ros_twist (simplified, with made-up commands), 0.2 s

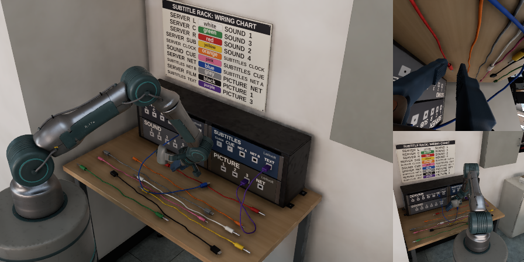R 583 -185 57, 25 64 -73, -83 53 17, 24. Base. Camera -738 -980 1170, 76 40 -52, 46 -89 -1

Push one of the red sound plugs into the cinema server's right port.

twist: {linear: {x: 0.000, y: 0.004, z: -0.009}, angular: {x: -0.01, y: -0.01, z: 0.05}}
gripper: {position: 0.024}
cmd_vel: {linear: {x: 0.000, y: 0.000}, angular: {z: 0.00}}
